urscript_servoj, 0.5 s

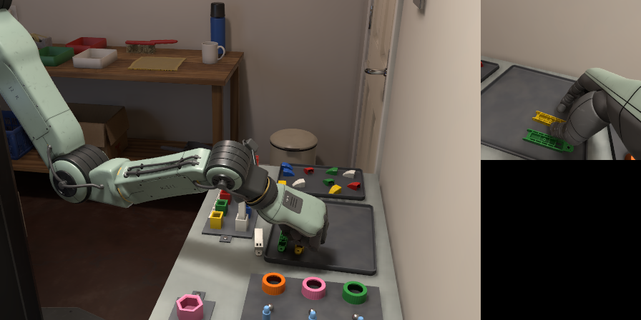R joints -5 25 86 27 -75 2, 710 188 35, -10 43 -90, 97 23 0, 11, tips 19 35 148, 21 77 150, 8 52 89, -13 49 79. Torso joints 563. Base. Camera 1019 -648 617, -43 80 -42, 88 48 1
servoj([-0.0824, 0.4404, 1.4954, 0.4703, -1.3169, 0.0307])
rq_move(231)
set_thumb([0.019, 0.035, 0.148])
set_index([0.021, 0.077, 0.150])
set_middle([0.008, 0.052, 0.089])
set_ring([-0.013, 0.049, 0.079])
set_torso([0.563])
set_base([0.000, 0.000, 0.0000])

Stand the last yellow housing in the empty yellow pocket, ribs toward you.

servoj([-0.0868, 0.4239, 1.4894, 0.4711, -1.2942, 0.0242])
set_thumb([0.020, 0.035, 0.148])
set_index([0.020, 0.076, 0.150])
set_base([0.000, 0.000, -0.0005])
